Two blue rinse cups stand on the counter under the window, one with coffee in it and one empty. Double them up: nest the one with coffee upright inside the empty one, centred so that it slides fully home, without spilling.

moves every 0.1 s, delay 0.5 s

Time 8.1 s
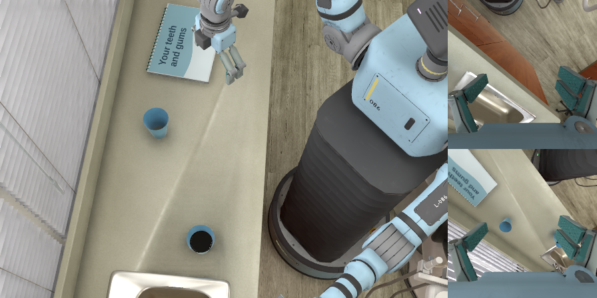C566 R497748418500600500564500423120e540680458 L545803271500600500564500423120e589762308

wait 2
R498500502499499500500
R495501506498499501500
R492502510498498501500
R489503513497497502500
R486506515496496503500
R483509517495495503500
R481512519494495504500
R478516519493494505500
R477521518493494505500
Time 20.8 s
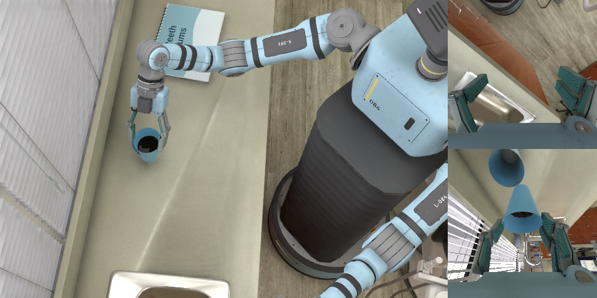C566 R452785385487582445597500476068e507769435 L544803271500600500564500423120e589762308

R501500500
hold
hold
R499501503
R497505506
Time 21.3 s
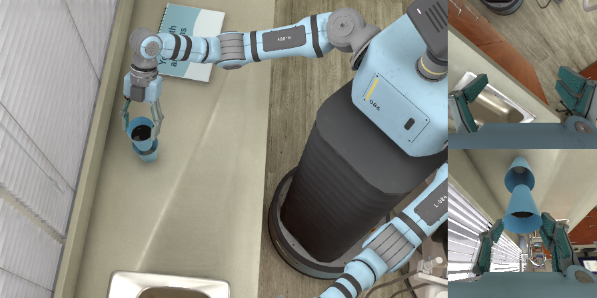C566 R448785391486583446597499475068e506766438 L544803271500600500564500423120e589762308

R497514506501500499500
R498523505
R499530503501500499500
R500531501501500499500
R501528500
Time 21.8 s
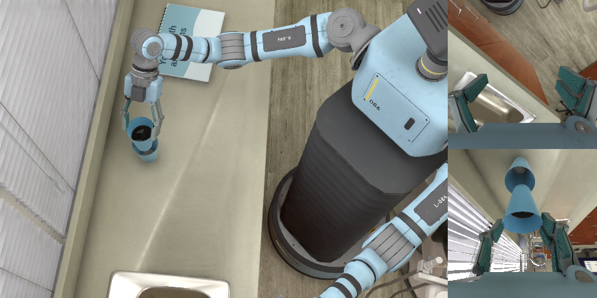C566 R448785391485583446597500474068e506767439 L544803271500600500564500423120e589762308

R501522500501500500500
R501516501
R501510501501500500500
R501507500
R500505500
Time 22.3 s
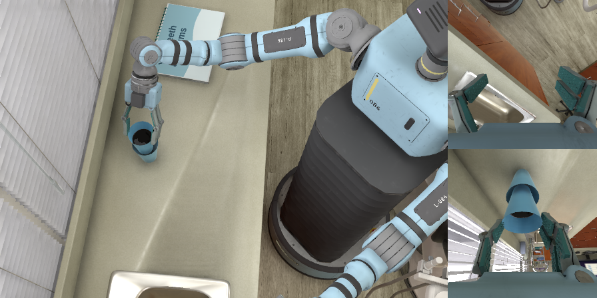C566 R446798393487584447597498474068e508771440 L544803271500600500564500423120e589762308

R500502500
hold
hold
hold
hold
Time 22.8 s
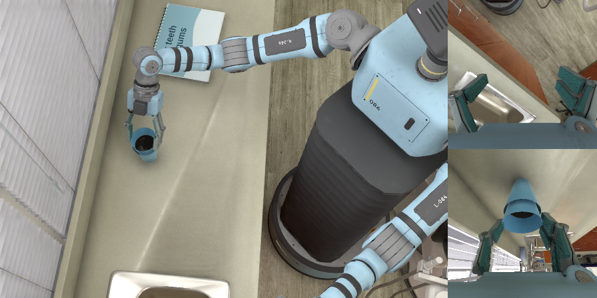C566 R447806393488584448597498474068e509774440 L544803271500600500564500423120e589762308

R501500500500500499540
R501499500500500499540
R500499500500500500540
R500499500500500501540
R500500500500500500524
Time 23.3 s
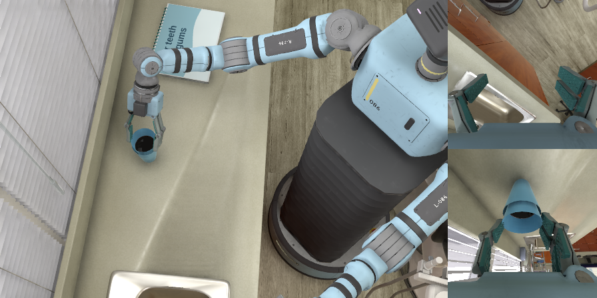C566 R446807393487584448597499474068e509774440 L544803271500600500564500423120e589762308

hold
hold
R500499500
hold
hold
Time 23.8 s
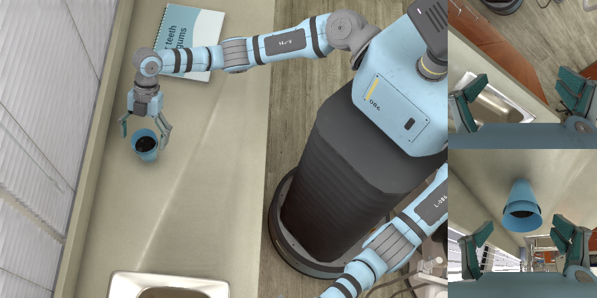C566 R447807393488584448597498474114e509774440 L544803271500600500564500423120e589762308

R501495502
R501488504
R503479510
R505469518500500500500
R506466524
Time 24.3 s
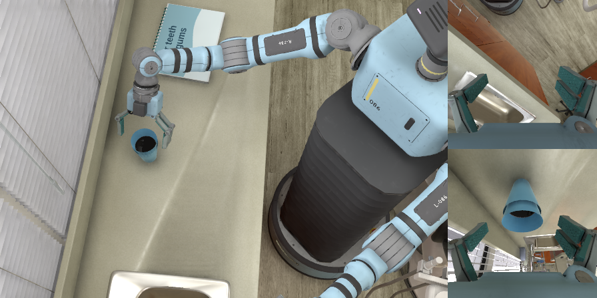C566 R446807393488585448597498474120e509774440 L544803271500600500564500423120e589762308

R507468526
R506475523
R504484517
R503492509
R502497503
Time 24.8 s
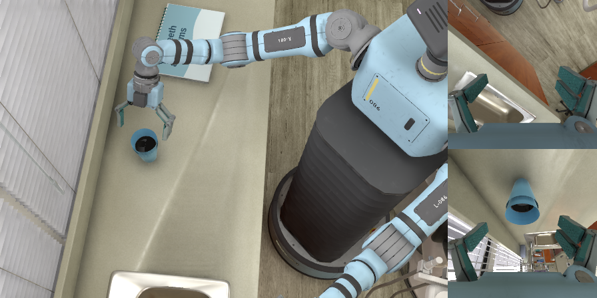C566 R447798398487585448597498474120e509771444 L544803271500600500564500423120e589762308

hold
R500500500
hold
hold
hold
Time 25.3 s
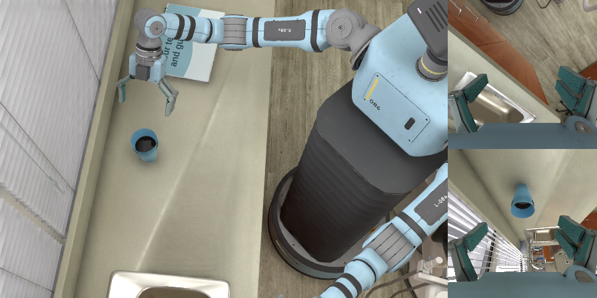C566 R450787408487584448597499474120e508766452 L545803271500600500564500423120e589762308

hold
hold
hold
hold
hold
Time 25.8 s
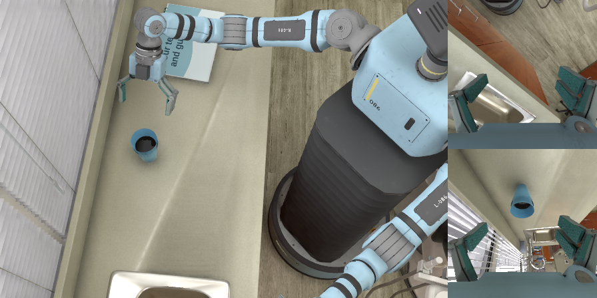C566 R450787408488585448597498474120e508766452 L544803271500600500564500423120e589762308

hold
hold
hold
hold
hold
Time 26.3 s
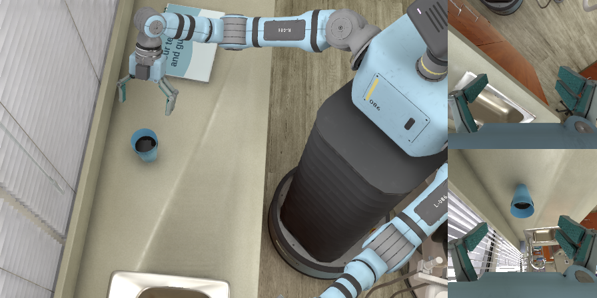C566 R450787408488585448597498474120e508766452 L544803271500600500564500423120e589762308

hold
hold
hold
hold
hold
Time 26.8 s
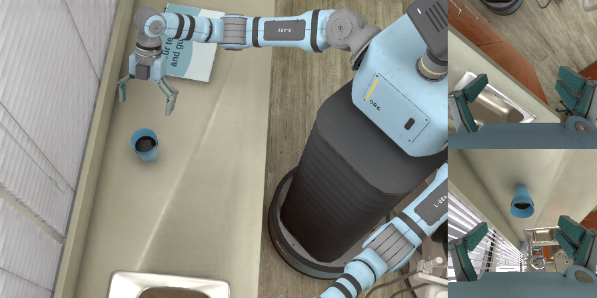C566 R450787408488585448597498474120e508766452 L544803271500600500564500423120e589762308

done
